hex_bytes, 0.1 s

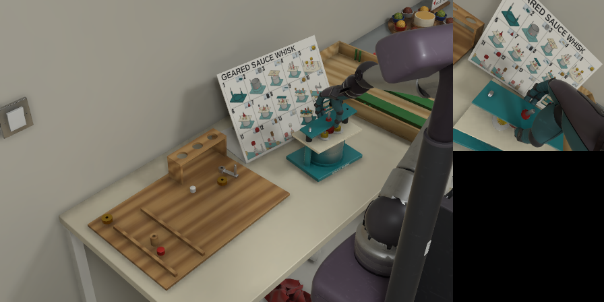R 301 1087 1545, -2 100 1, -59 -2 81, 49, tips 16 13 124, 24 77 125, 6 77 125, -11 43 56, -22 42 50. Base. Camera 1248, -1 62 79, 100 1 0

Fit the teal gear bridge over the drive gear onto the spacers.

80280181A800800800A42800800800800800800800800800800800800800800800800800800
